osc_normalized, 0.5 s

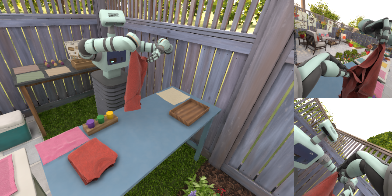R 432 -84 571, -51 50 -70, -50 49 71, 0, tips 9 36 104, 18 37 104, 2 43 108. L 461 24 467, -29 -81 -51, -94 34 -1, 0, tips 13 -34 106, 18 -44 106, 4 -42 107. Base. Camera 1176 -657 775, -61 59 -53, 67 74 4

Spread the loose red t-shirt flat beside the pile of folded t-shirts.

[0.000, 0.000, 0.000, 0.000, 0.000, 0.000, 1.00, 0.000, 0.000, 0.000, 0.000, 0.000, 0.000, 0.000, 0.000, 0.000, 0.000, -0.008, 0.002, 0.000, 0.000, 0.000, 1.00, 0.000, 0.000, 0.000, 0.000, 0.000, 0.000, 0.000, 0.000, 0.000, 0.000, 0.000, 0.000]
